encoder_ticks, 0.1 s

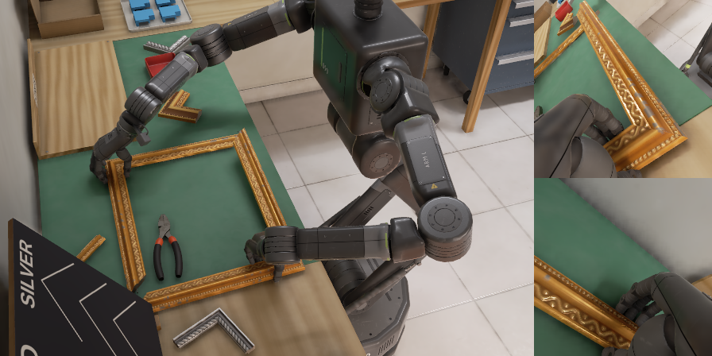R joints 67 19 -72 68 36 -65 53, 636 -88 15, 0 0 -100, 100 0 0, 40, tips 16 18 124, 22 73 126, 5 73 126, -12 72 121, -28 68 109. L joints 33 78 -48 106 111 -65 -77, 332 329 15, 0 1 -100, 0 100 1, 36, tips 14 -19 124, 16 -69 125, 4 -69 125, -12 -72 122, -27 -67 109. Torso joints 317. Base. Camera 603 1154 1109, -22 -70 -69, -95 30 0
2806,2260,1228,2826,2459,1310,2647,40,16,18,124,22,73,126,5,73,126,-12,72,121,-28,68,109,2422,2933,1497,3254,3316,1312,1174,36,14,-19,124,16,-69,125,4,-69,125,-12,-72,122,-27,-67,109,317,0,0,2048

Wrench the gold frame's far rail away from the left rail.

2812,2263,1232,2832,2467,1300,2643,42,16,17,124,23,74,126,5,75,126,-12,74,121,-28,70,109,2425,2940,1503,3259,3328,1308,1179,37,14,-18,124,15,-70,125,4,-71,125,-12,-73,122,-27,-69,109,317,0,0,2048
